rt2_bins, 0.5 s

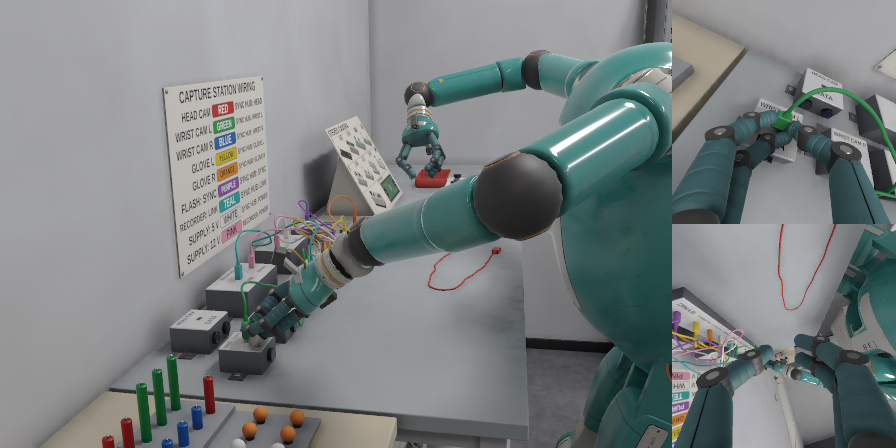R 414 -309 1004, -12 74 -67, -97 7 25, 23, tips 0 -21 145, 12 19 147, -12 19 147. L 590 319 867, 80 1 -60, 22 -93 28, 1, tips 0 11 145, 12 -14 147, -12 2 143. Base. Camera 201 1284 1275, 25 -94 -24, -97 -25 -3

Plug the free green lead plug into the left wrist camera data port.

0 128 128 128 128 128 128 209 128 128 128 128 128 128 128 128 128 128 127 133 128 132 127 255 128 137 131 128 118 131 128 126 129 128 128 128
